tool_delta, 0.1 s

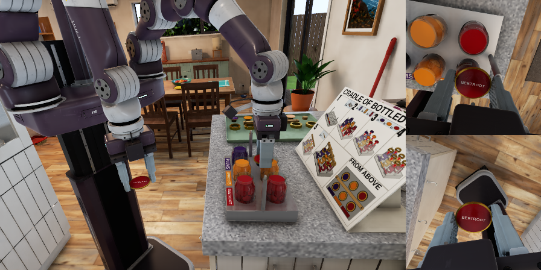R -169 303 415, -1 100 1, -88 0 -48, 49. L 138 301 483, 1 100 0, -10 0 -99, 49. Base. Camera 480, -3 43 90, 100 6 0

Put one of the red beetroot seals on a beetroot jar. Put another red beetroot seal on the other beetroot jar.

R500500500500500500496 L500501500500500500496 B513486506
